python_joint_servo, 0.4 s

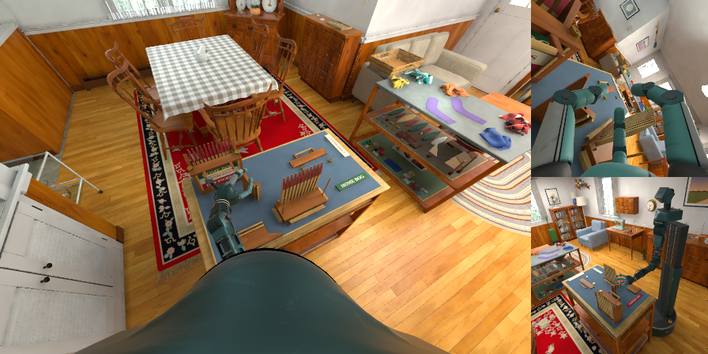R joints -31 0 99 -37 -38 109, 568 95 1098, 87 -49 -5, -41 -78 48, 41, tips 0 -28 153, 25 14 152, -25 14 152. Torso joints 840. Base. Camera 103 1 1726, 59 1 -81, 1 -100 0
arm.servo_j([-0.537, 0.005, 1.736, -0.650, -0.660, 1.897])
arm.gripper.move(0.041)
arm.move_thumb(0.000, -0.028, 0.153)
arm.move_index(0.025, 0.014, 0.152)
arm.move_middle(-0.025, 0.014, 0.152)
torso.move(0.840)
base.move(0.000, 0.000, 0.000)

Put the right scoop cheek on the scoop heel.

arm.servo_j([-0.458, 0.090, 1.836, -0.367, -0.886, 2.007])
arm.move_thumb(0.000, -0.029, 0.153)
arm.move_index(0.025, 0.015, 0.153)
arm.move_middle(-0.024, 0.015, 0.153)
